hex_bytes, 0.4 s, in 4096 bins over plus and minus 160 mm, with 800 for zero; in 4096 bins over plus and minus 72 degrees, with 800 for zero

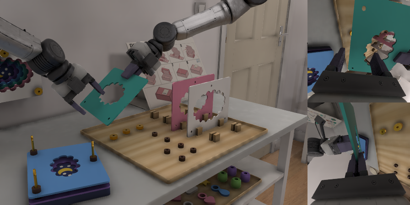R -78 197 909, -64 64 -41, 54 76 35, 4. L -184 252 842, 54 77 34, 65 -64 41, 68. Base. Camera 400, 0 29 96, 100 0 0

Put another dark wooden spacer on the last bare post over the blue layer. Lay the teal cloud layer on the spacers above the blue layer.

800800800800800800FFF8227F792680180A7F5528800800800
